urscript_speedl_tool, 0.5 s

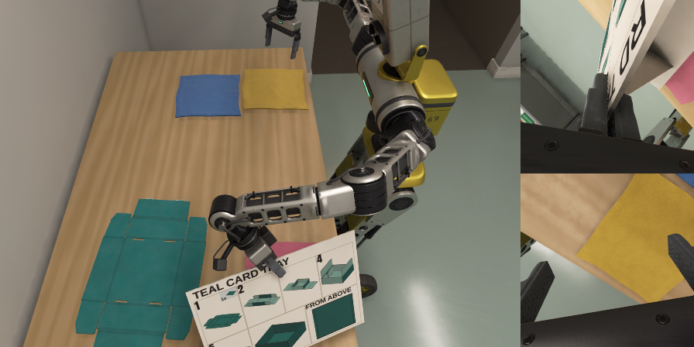R 74 846 1241, -11 99 -13, -75 0 66, 110. L 43 853 377, 57 78 -26, -32 50 80, 3. Base. Camera 1128, 0 79 61, 100 0 0

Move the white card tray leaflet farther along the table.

speedl(in_tool([0.000, 0.000, 0.000, 0.00, 0.00, 0.00]), a=5) # right
rq_move(0) # right
speedl(in_tool([0.087, -0.152, 0.075, 0.16, 0.22, 0.36]), a=5) # left
rq_move(254) # left
set_base([0.000, 0.000, 0.000])
